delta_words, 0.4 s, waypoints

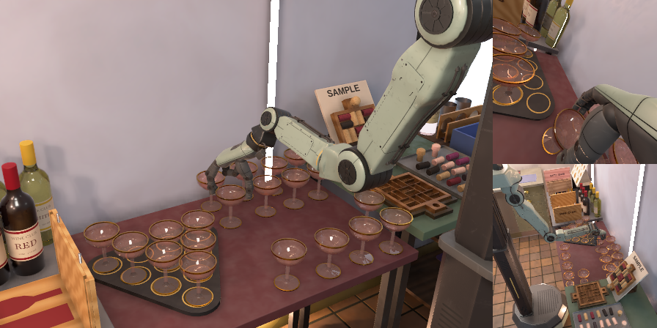R -33 787 1391, 0 100 0, -95 0 32, 90, tips 20 1 149, 30 110 150, 8 110 150, -13 48 79. Base. Camera 1638, 1 45 89, 100 -2 0

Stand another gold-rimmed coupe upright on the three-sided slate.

R down 1 tipaway 0 close 26t500515500i500490500m500491499r500501497 B500500500
